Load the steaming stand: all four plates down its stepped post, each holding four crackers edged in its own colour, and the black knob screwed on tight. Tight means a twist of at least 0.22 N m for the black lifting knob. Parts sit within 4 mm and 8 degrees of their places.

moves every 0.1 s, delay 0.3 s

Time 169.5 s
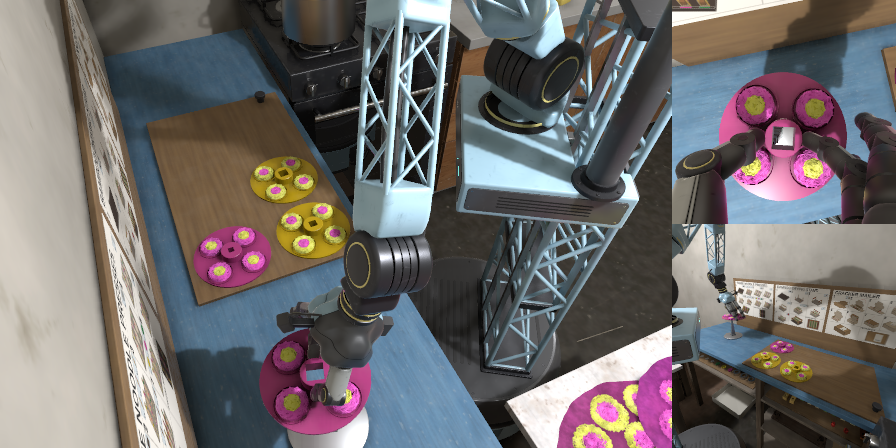C548 R486691340467594495487500599044t500465676i530595676m500532678r470595676e522539419

hold
hold
R504501500
R507505499
R507513499
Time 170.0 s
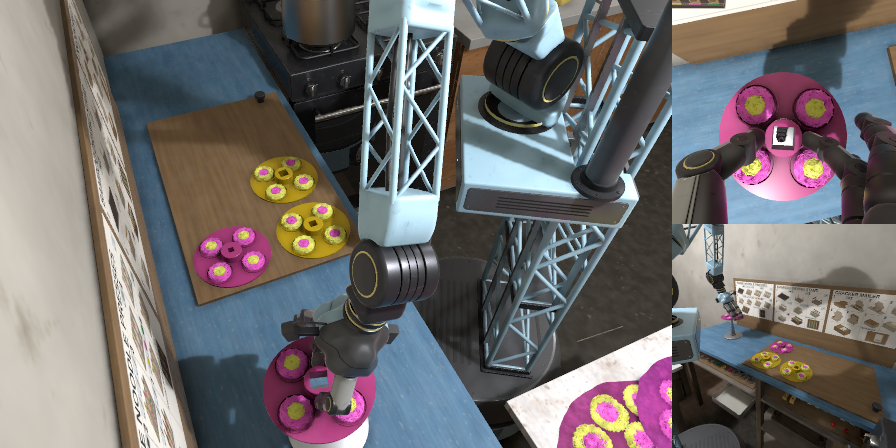C548 R486691339467594495487501599044t500465676i530595676m500532678r470595676e522539419

R504520500
R502525501
R501527500
R501528501
R500527500
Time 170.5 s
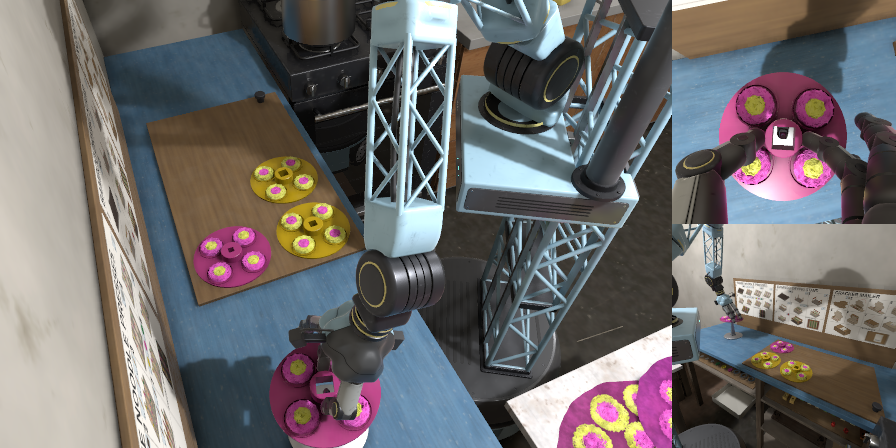C548 R489699339467594495487501599044t500465676i530595676m500532678r470595676e521543414

R500525501
R500523501
R501518500
R501512500
hold
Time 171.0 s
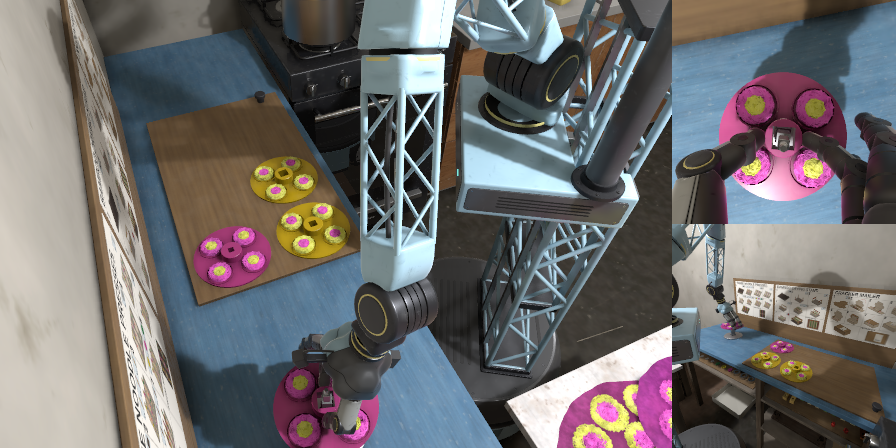C548 R488713339467594495487501599044t500465676i530595676m500532678r470595676e517551406

R500500501
hold
hold
R500500500
R500501500500503501500
